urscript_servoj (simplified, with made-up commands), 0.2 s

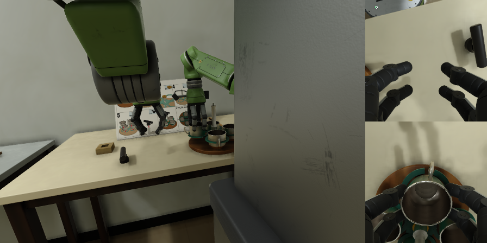R joints -25 10 17 86 118 150 148, 472 -12 884, 0 0 -100, 100 -8 0, 48, tips 19 -31 146, 18 33 146, -18 32 146, -18 -33 146. L joints -4 -28 68 70 127 140 25, 436 172 904, 0 0 -100, 27 96 -1, 38, tips 18 27 147, 18 -27 147, -18 -27 147, -18 27 147. Torso joints 761. Base. Camera -164 175 1080, 95 -19 -26, -22 -97 -8
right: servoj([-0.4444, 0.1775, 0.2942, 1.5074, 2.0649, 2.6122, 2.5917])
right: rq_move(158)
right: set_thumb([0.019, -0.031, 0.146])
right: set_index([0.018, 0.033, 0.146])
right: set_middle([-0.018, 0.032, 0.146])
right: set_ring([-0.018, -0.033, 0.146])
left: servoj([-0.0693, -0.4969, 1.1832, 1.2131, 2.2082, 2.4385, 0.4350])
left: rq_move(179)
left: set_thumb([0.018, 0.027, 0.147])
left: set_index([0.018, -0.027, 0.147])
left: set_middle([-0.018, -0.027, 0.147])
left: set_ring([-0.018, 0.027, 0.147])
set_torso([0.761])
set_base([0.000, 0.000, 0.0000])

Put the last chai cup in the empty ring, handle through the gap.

right: servoj([-0.4446, 0.1879, 0.2493, 1.5143, 2.1207, 2.5433, 2.6476])
right: rq_move(187)
right: set_thumb([0.018, -0.020, 0.144])
right: set_index([0.018, 0.016, 0.142])
right: set_middle([-0.018, 0.016, 0.143])
right: set_ring([-0.018, -0.016, 0.142])
left: rq_move(178)
left: set_middle([-0.018, -0.027, 0.146])
set_base([0.000, 0.000, 0.0005])
